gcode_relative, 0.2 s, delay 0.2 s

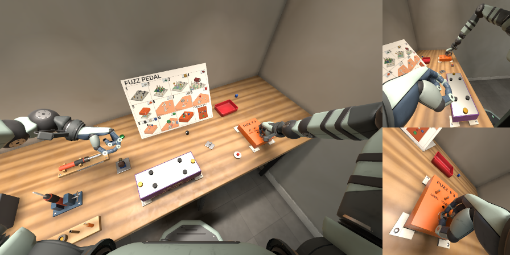R 551 -355 45, 0 -1 -100, 100 9 0, 8, tips 15 25 90, 15 54 93, 5 38 60, -8 35 54. L 356 241 232, -56 -51 -66, -66 75 -1, 0, tips 14 -34 90, 16 -42 92, 5 -37 56, -8 -35 50. Base. Head 0 52. Camera 129 0 646, 62 0 -78, 0 -100 0

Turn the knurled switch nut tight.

T1 G91 G1 X0.0 Y0.0 Z0.0 A0.0 B0.0 C0.0 S13.1
T1 M100 (thumb) -5.8 0.3 0.1
T1 M100 (index) 5.1 -0.5 0.2
